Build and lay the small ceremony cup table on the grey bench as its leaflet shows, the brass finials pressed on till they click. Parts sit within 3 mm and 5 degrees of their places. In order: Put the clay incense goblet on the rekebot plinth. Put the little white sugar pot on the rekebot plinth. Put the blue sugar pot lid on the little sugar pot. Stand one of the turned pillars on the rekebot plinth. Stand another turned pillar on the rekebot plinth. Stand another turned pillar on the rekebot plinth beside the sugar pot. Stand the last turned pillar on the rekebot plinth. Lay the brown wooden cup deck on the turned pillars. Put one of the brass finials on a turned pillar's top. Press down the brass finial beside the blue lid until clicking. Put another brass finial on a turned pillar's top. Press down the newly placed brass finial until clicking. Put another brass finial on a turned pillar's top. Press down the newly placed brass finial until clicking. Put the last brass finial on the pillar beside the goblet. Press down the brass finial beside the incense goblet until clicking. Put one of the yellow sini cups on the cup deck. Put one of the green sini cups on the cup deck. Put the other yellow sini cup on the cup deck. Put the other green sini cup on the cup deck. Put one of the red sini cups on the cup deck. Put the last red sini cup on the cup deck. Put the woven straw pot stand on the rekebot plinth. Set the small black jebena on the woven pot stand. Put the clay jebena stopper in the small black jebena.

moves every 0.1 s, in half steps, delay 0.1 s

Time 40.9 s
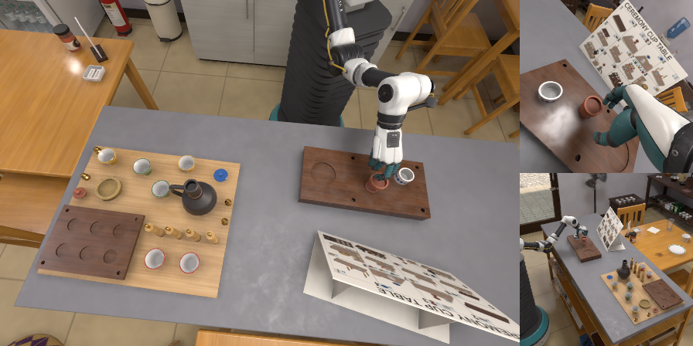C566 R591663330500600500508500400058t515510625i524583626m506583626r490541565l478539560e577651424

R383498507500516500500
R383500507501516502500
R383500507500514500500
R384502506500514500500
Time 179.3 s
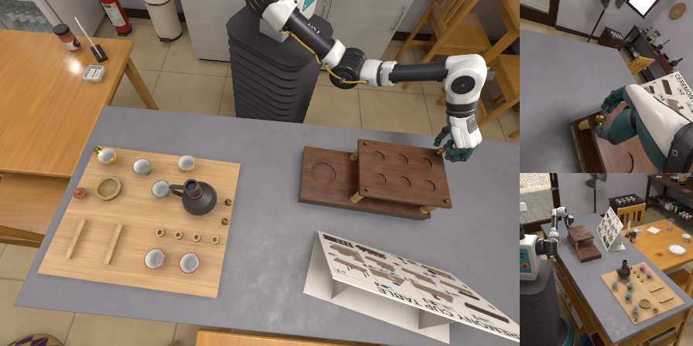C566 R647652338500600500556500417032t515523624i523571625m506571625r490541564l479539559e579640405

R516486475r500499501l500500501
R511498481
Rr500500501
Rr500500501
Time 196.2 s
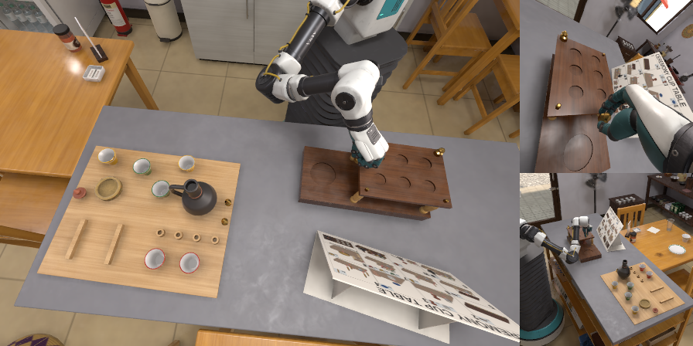C566 R578651329500600500576500435013t515531624i524558626m506560625r490543556l478542551e519649395

hold
hold
R514496517500494500500
R526496536500488500500
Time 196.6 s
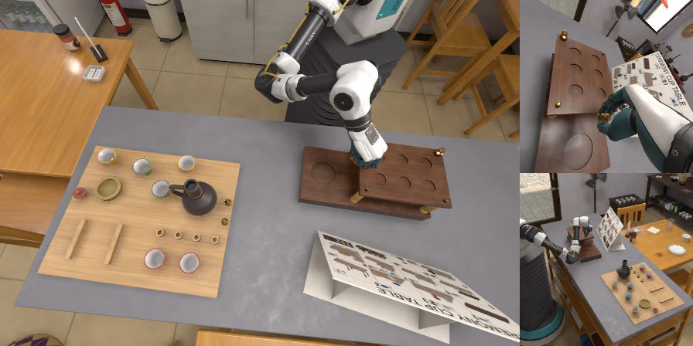C566 R578651329500600500576500435013t515531624i524558626m506560625r490543556l478542551e519649395

R538496557500480500500
R546496570500474500500
R550496578500470500500
R548500572500472500500t501516495m500492497
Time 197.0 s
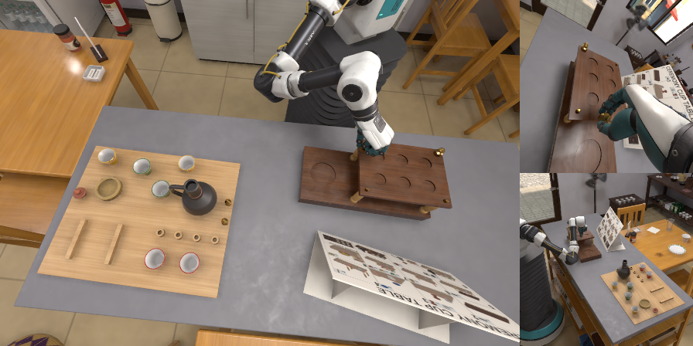C566 R586651342500600500586500448013t515531624i524558626m506560625r490543556l478542551e519650397

R535512549500480500500t501518494i498491497m500491496
R520520525t502520493i498490496m500490495
R506516508t501515496i499493498m500493497
R503506503
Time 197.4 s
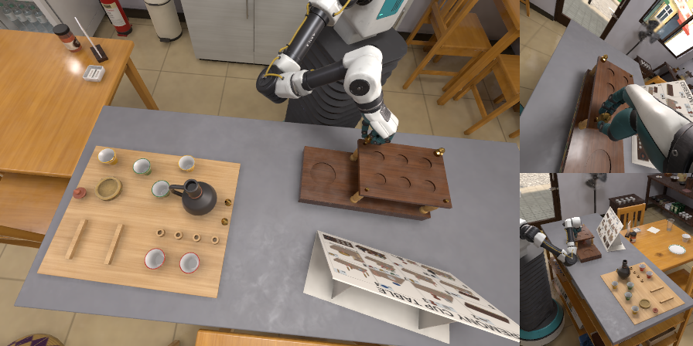C566 R591654348500600500590500456013t515531624i524558626m506560625r490543556l478542551e520654399

hold
Ri498493497
hold
hold
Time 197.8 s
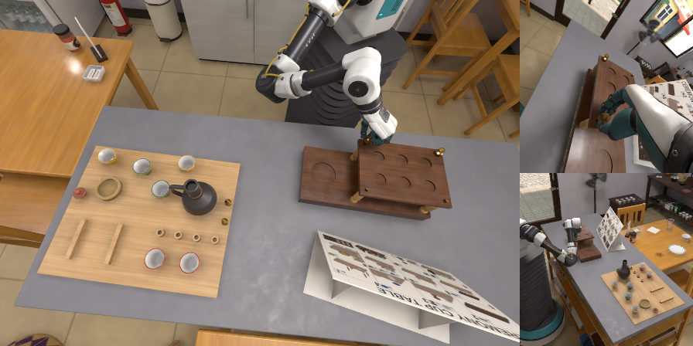C566 R590654348500600500590500456013t515531624i524558626m506560625r490543556l478542551e520654399

hold
R506498498
hold
hold
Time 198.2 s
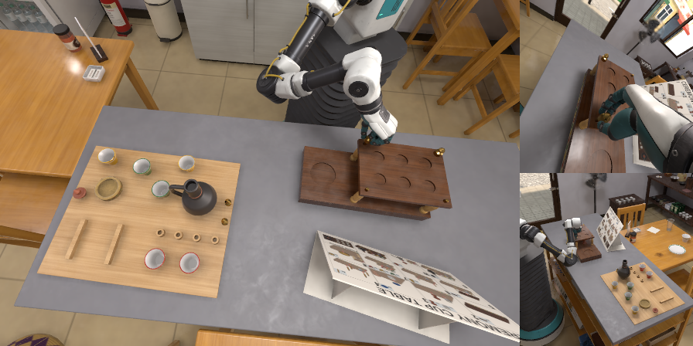C566 R591655348500600500590500456013t515531624i524558625m506560625r490543556l478542551e522655398

hold
R501506502
R501516502
R501522502
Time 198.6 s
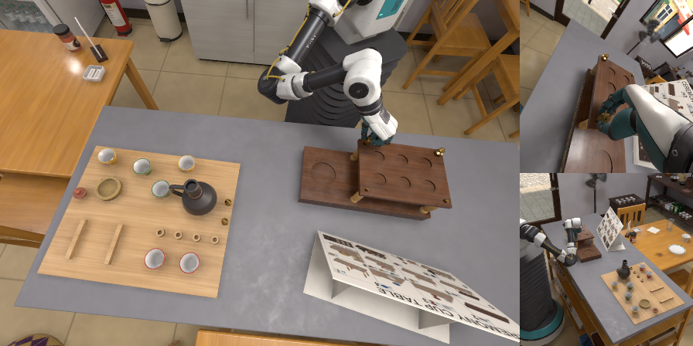C566 R591657348500600500590500456013t515531624i524558625m506560625r490543556l478542551e521656399

R504520502
R504512502
hold
hold
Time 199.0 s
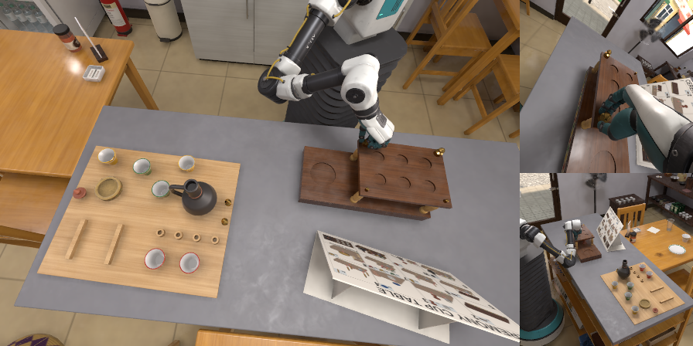C566 R591659348500600500590500456013t515531624i524558625m506560625r490543556l478542551e522658401

hold
R501498502t501508498i499496499m500496498
Rt500499500i500499500m500499500
Rt500498500i500502500m500502500
Rt500496500i500504500m500504500
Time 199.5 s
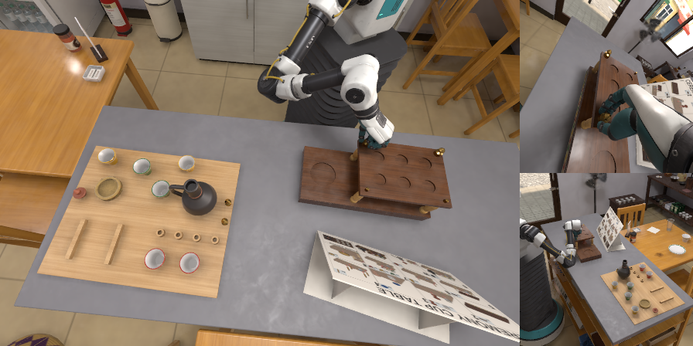C566 R591659348500600500590500456016t515529625i524559626m506561625r490543556l478542551e521657401

Rt500492500i501511500m500510500r500499502l500499501
Ri499513499m500510500r500500504l501497503
Rt500497500i499508500m500505500r500499504l500499504
Ri499502500r500497504l500499503
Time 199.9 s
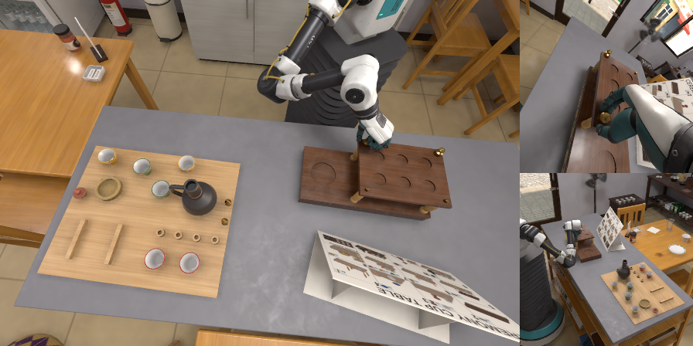C566 R591660348500600500590500456033t515522625i524570625m506571625r490543559l478540553e521657401

Rr500497504l501499505
Rr500499505
R503486500l501500504
R503470500r500500502
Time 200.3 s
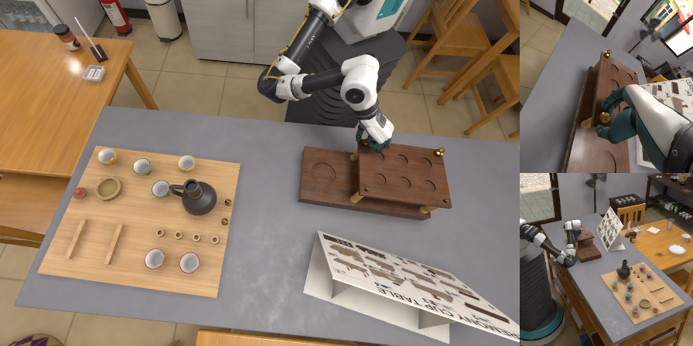C566 R591659348500600500590500456033t515523625i524570625m506570625r490540565l479539559e521657401

R507456499r500500501
R515450496
R524460491
R531478488
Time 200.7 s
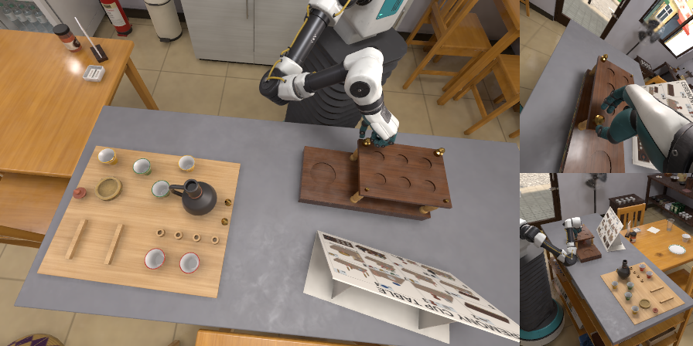C566 R593651347500600500590500456032t515523625i524570625m506570625r490540566l479539560e528657395

R530494489
hold
hold
hold
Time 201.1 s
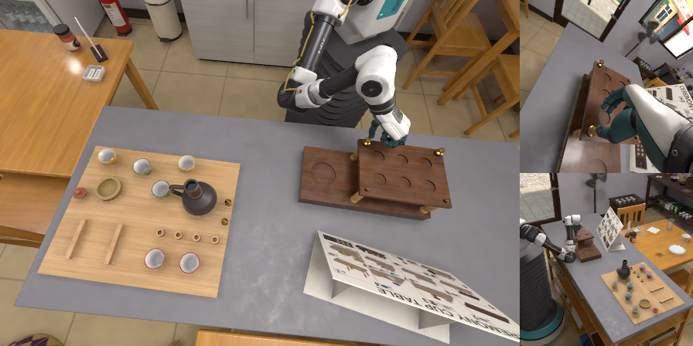C566 R596651345500600500590500456032t515523625i524570625m506570625r490540566l479539560e539662393

hold
hold
R504496505
hold
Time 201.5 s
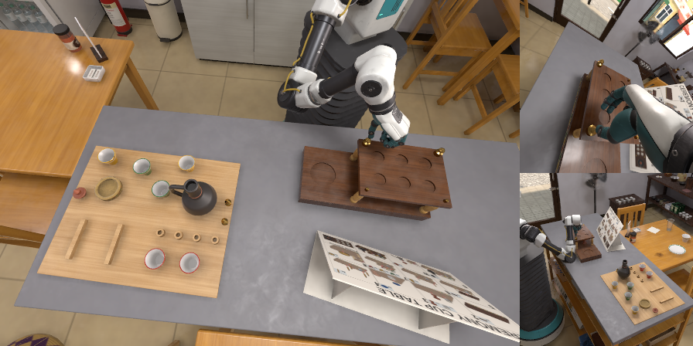C566 R596651345500600500590500456032t515523625i524570625m506570625r490540566l479539560e539662393

hold
hold
R501504502
R501510502
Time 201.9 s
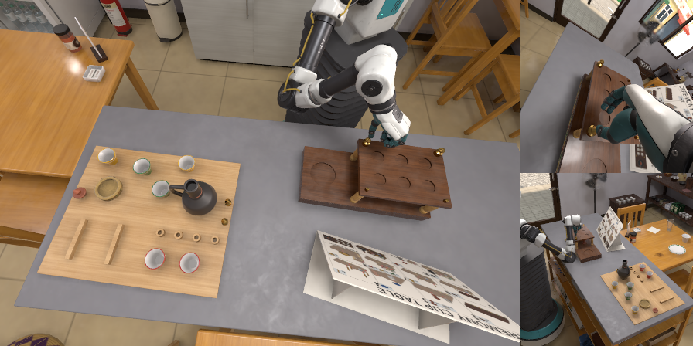C566 R596651345500600500590500456032t515523625i524570625m506570625r490540566l479539560e538662393

R501516502
R503516503
R503522503
R503530500
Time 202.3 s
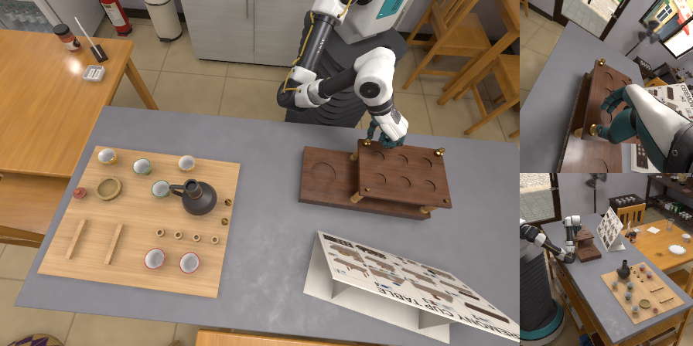C566 R596653346500600499590500456031t514524624i524570625m506570625r490540566l479539560e538663395

hold
R503528497
Rt502497501
Rt503496502
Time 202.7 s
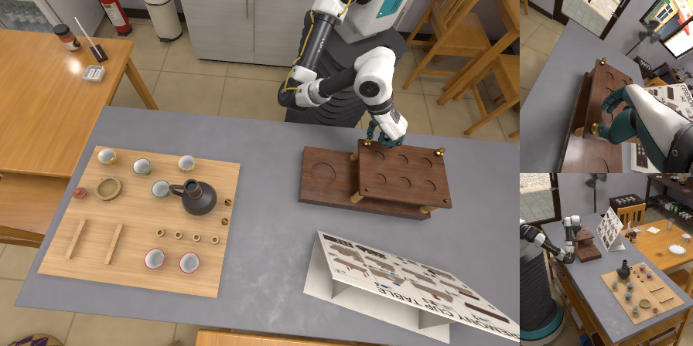C566 R596653346499600499590500456030t513526623i524570625m506570625r490540566l479539560e539663395

hold
R505514496t503495502
R503494497t503495502
R497476493500502497500t503494502
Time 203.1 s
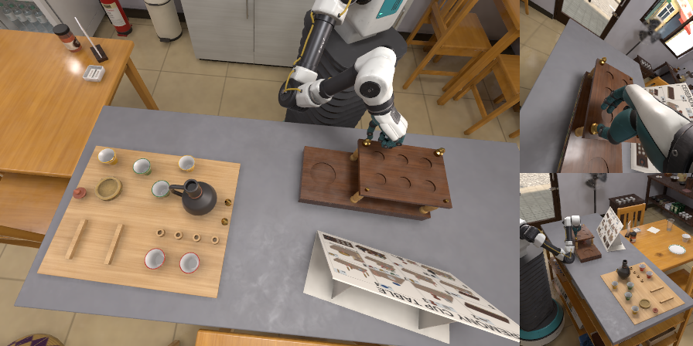C566 R596652345499600500590501456033t516523625i524570625m506570625r490540566l479539560e539663394

R483464485500506497500
R460468473499514498500t499500500
R432488457497524500500t499502499
R412506445498530501500t499503499
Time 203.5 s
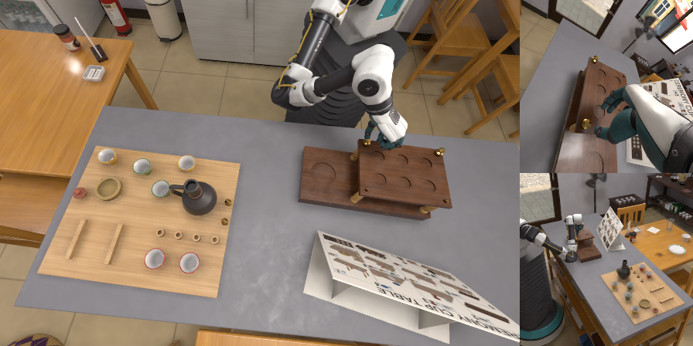C566 R589648340499600500586500449034t516521625i524570625m506570625r490540566l479539560e527654393

R404516439498532501500
R404516436498532501500t499501500
R407516436497534500500
R407516436497534500500
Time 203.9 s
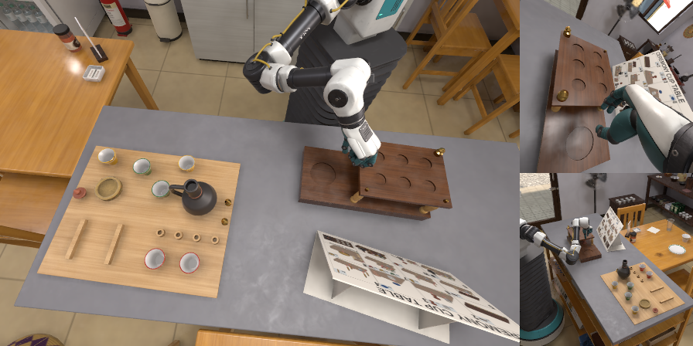C566 R569652328499600500572501431032t515523624i524570625m506570625r490540566l479539560e506637400

R406518437498534501500
R403518437497534503500
R401520438497534503500
R402522443497534503500
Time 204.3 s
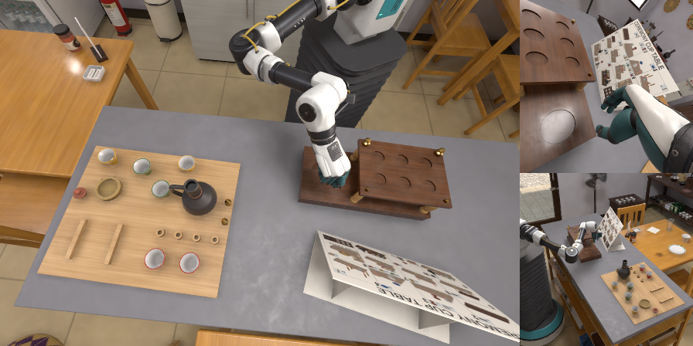C566 R550656315498600499555500416032t515523624i524570625m506570625r490540566l479539560e499625404

R402524448498536501500
R400526452500538503500
R396530458500538503500
R397534462500538503500
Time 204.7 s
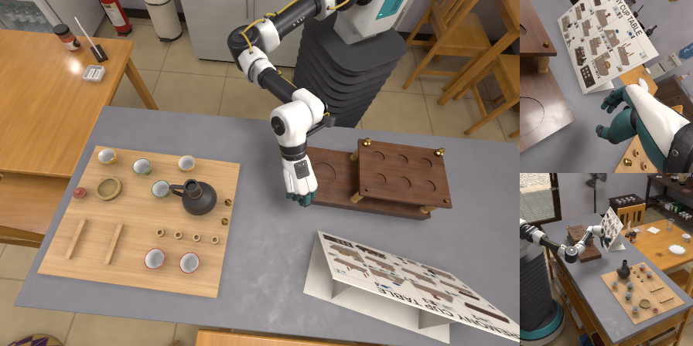C566 R530662305497600500533501406032t515523624i524570625m506570625r490540566l479539560e499627404

R394534467498540504500
R395536472498540504500
R395538474498542504500
R396538476500542503500
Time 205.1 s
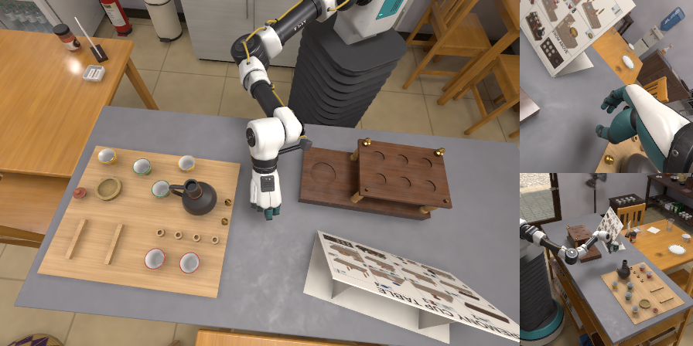C566 R509669299495600500506500400032t515523624i524570625m506570625r490540566l479539560e502633403

R396540479500542503500
R397538480500540503500
R400538481498538504500
R421538484500532503500
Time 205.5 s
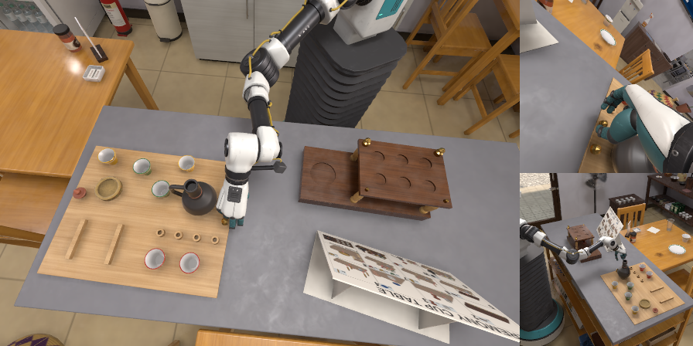C566 R487677294494600501479500402032t515523624i524570625m506570625r490540566l479539560e511639396

R452538492500520503500
R480528498500510503500
R496512501
hold
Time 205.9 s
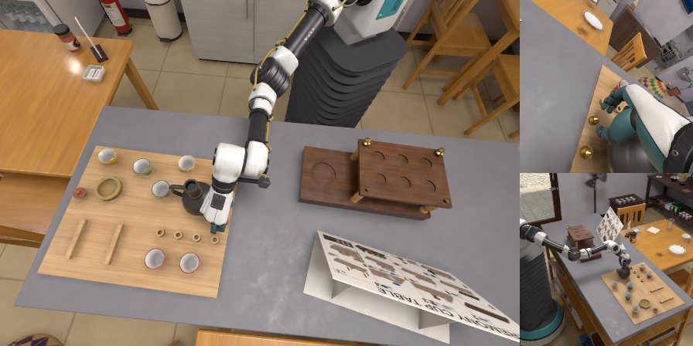C566 R481683292494600502470500405032t515523624i524570625m506570625r490540566l479539560e517641391

hold
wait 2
R501512504
R501526504
R501538504
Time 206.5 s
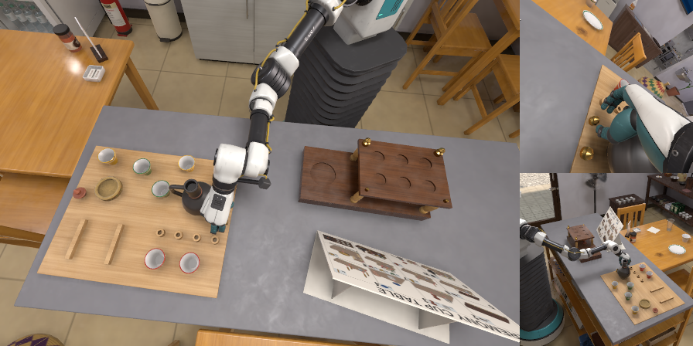C566 R480685292493600502470500405032t515523624i524570625m506570625r490540566l479539560e517642391

R503538503
R503532503
R503522503
R502510506
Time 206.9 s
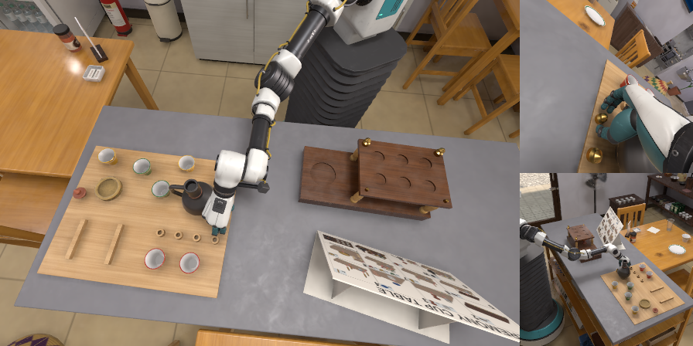C566 R480693292494600502470500405032t515523624i524570625m506570625r490540566l479539560e520643390

R502502506
hold
hold
hold
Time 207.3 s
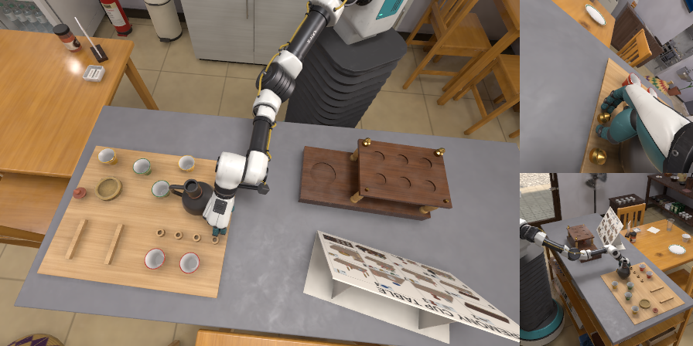C566 R480694292493600502470500405032t515523624i524570625m506570625r490540566l479539560e520644390

hold
hold
R502494506
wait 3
Rt500505500i500495500m501495500
hold
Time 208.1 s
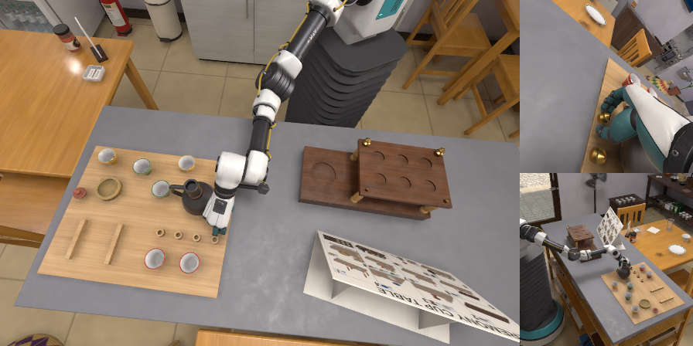C566 R480694293493600502470500405030t515524625i524569626m506569625r490540566l479539560e520644390

Rt500505500i500495500m500495500
Rt500505500i500495500m500495500
Rt500504500i500495500m500495500
Rt500504500i500494500m500495500
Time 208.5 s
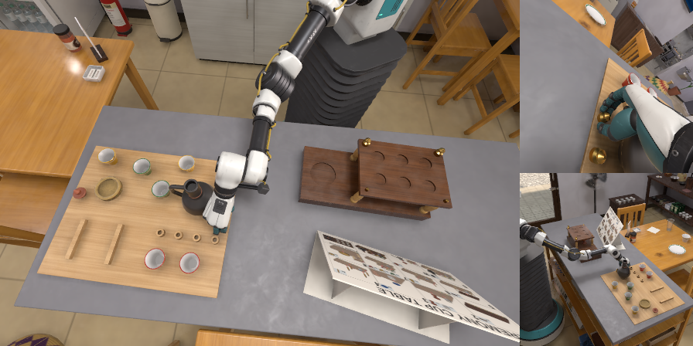C566 R480694293493600502470500405017t515530625i524562626m507562625r490540566l479539560e520644390

Rt500500499i500494500m500499500
Rt501508498i499497499m500497499l500500499
Rt502517495i499494497m499494497r500500497l500500497
hold
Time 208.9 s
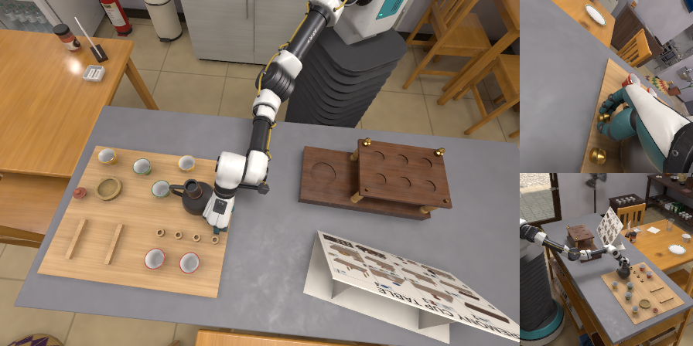C566 R480694293493600502470500405014t515532624i524561626m506561625r490540565l479539558e520644390

Rm500494497r500500497l501500497
Rt501515495i498492497m500492497r500500497l501501498
R508486504l501501498
R519470505500498500500i498491497r500500497l500500498
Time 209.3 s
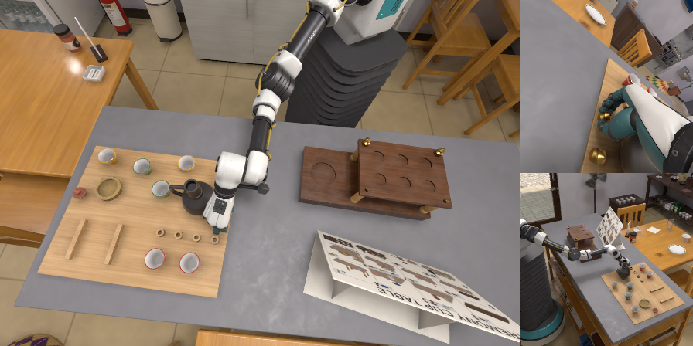C566 R481694293493600502470500405013t515533624i524561625m506561625r490540561l479540555e520644390

R542454507500494500500t501516495l500500498
R573450511500488500500r500501497l500500498
R600450512500484500500l500501498
R611450511500482500500t501519494i498490497m500491496r500501498l500501498
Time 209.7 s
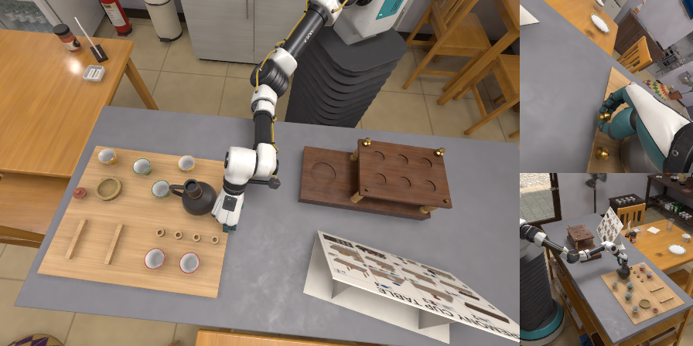C566 R495684294493600501478500403013t515533624i524561625m506561625r490541558l479541552e515645396

R613450509500482500500t502521493i498489497m500490496r500501498
R613450509502482499500l500501499
R613450509502482499500i498489496m499490495r500501499
R613450509500482497500r500502499
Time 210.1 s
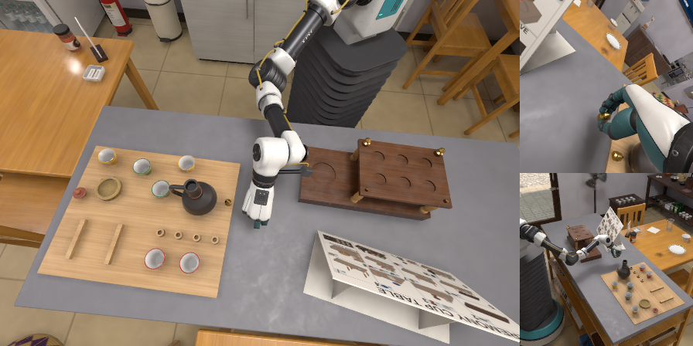C566 R514677295492600501488500401013t515533624i524561626m506561625r490542556l478542551e516648397

R612450508499482498500
R612452508500482500500
R613452506500482500500
R614456508502480499500
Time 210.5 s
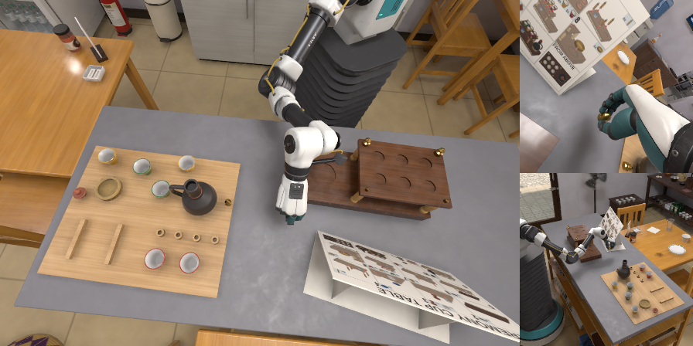C566 R536668296493600499500499400013t515533624i524560625m506561625r490543556l478542551e526653393

R616458510502480499500
R616462510502480499500
R616464510500482500500
R616468510500482500500
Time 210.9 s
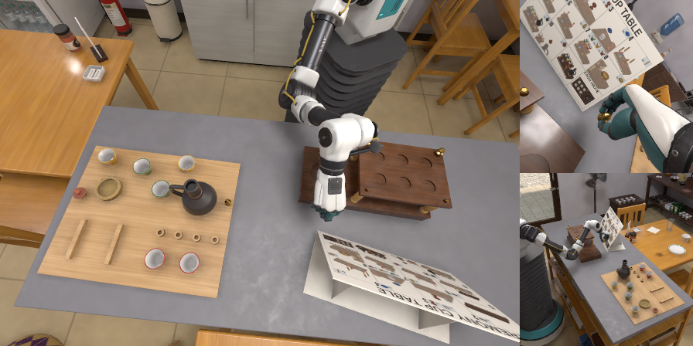C566 R561660297493600499514500401013t515533624i524560625m506561625r490543556l478542551e544657386

R617470508500482500500
R617472508500480500500
R618476510500480500500
R617478511500480500500
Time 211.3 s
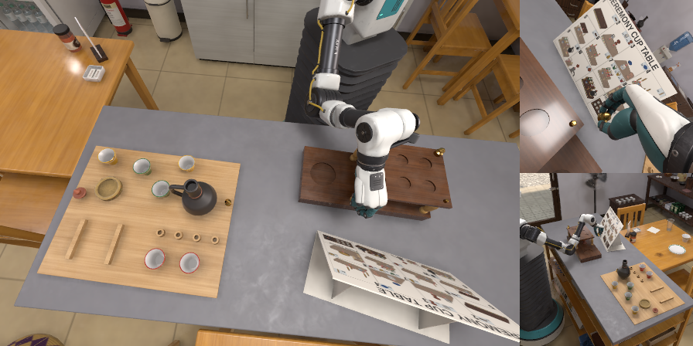C566 R581656298493600498526500403013t515533624i524560625m506561625r490543556l478542551e565658383

R618482510500482500500
R618484510500482500500
R618486510500480500500
R618486510500480500500
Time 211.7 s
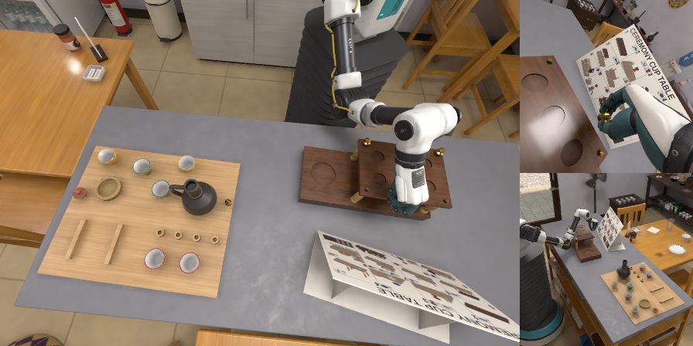C566 R604654300494600498538500407013t515533624i524560625m506561625r490543556l478542551e585655383

R618486510499480498500
R618486510499482498500
R618486510500482500500
R614486508500482500500
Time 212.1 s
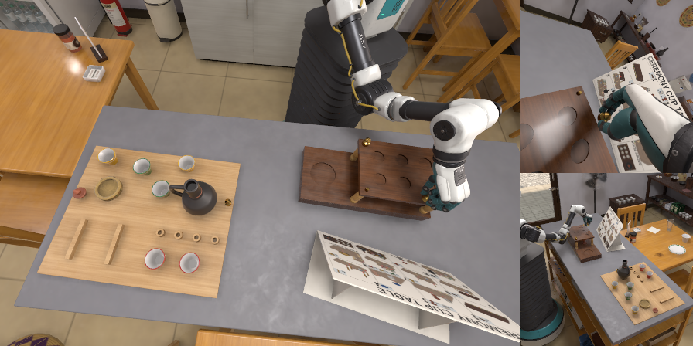C566 R627652301494600497549500413013t515533624i524560625m506561625r490543556l478542551e601649385

R594496509497484500500
R559512506497490500500
R527520504
R507512502
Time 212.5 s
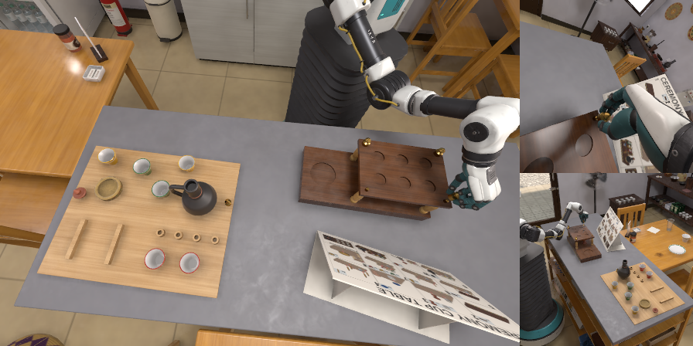C566 R640654302494600496556500417013t515533624i524560625m506561625r490543556l478542551e608646387

hold
hold
hold
R503506503t501520492m500491496
R501516502
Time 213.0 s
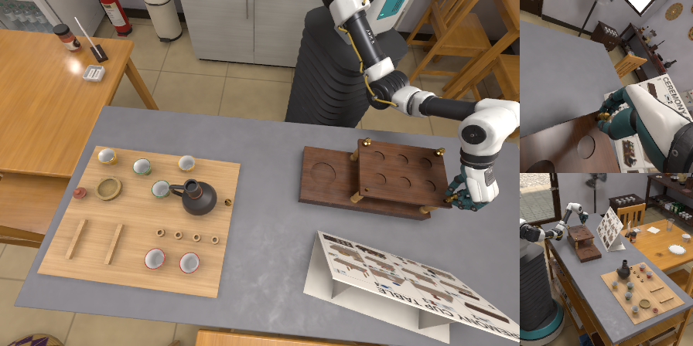C566 R641654302494600496556500417013t515533624i524560625m506561625r490543556l478542551e608646388

R501524502
R500520503
R500512503
hold
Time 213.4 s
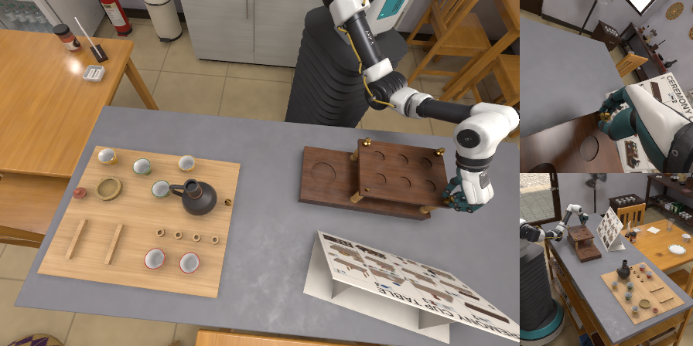C566 R640659302494600496556500417013t514533624i524560625m506561625r490543556l478542551e608648389

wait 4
R501496502
hold
hold
hold
Rt501510497i499494498m500495498
Rt500501500i500499500m500499500
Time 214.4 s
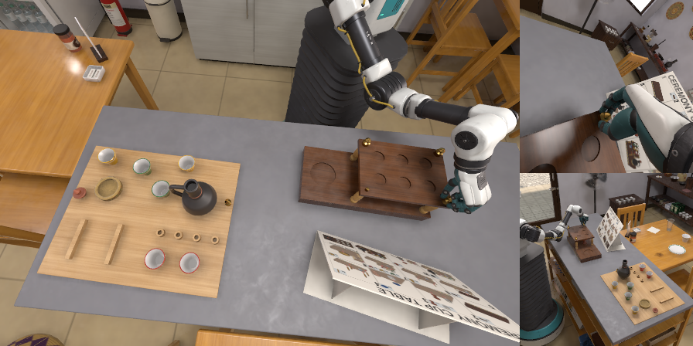C566 R640660301494600496556500417013t514533624i524560625m506561625r490543556l478542551e608648389

Rt500498500i500502500m500502500
Rt500497500i500504500m500504500
Rt501492500i500510500m500509500r500499502l500499501
Rt501492500i500509500m500509500r500496503l501497503
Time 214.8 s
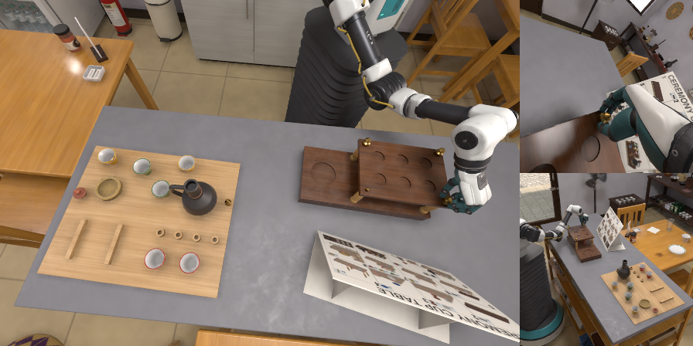C566 R640659301494600496556500417023t514528624i524565625m506566625r490543556l478542551e608648389

Rt501495500i500506500m500505500r500499505l500499504
Ri500501500m500501500r500499504l500499503
R500486503502500499500r499501505l500500502
R500468503503500495500l500500503
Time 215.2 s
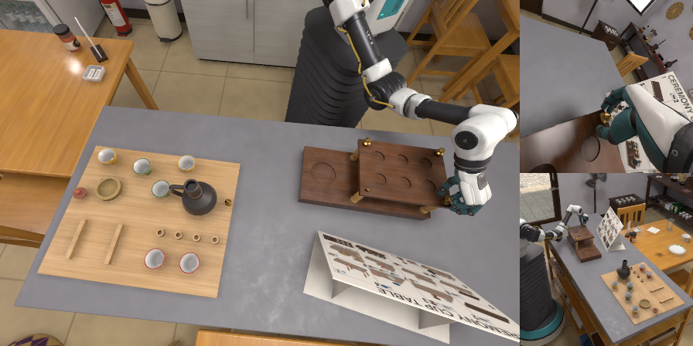C566 R640658301495600496556500417033t515523624i524570625m506571625r490541563l478539556e608648389

R502454499505500493500r500500503
R507450492507500492500r500500502l501500502
R513460482505500493500l501500502
R518478475r500499501
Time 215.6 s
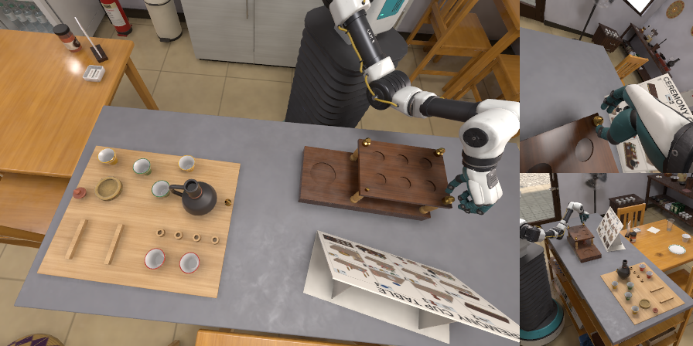C566 R642651299499600500556500417033t515523624i524570625m506571625r490541565l479540558e607642384

R518494478r500499501l500500501
hold
hold
hold
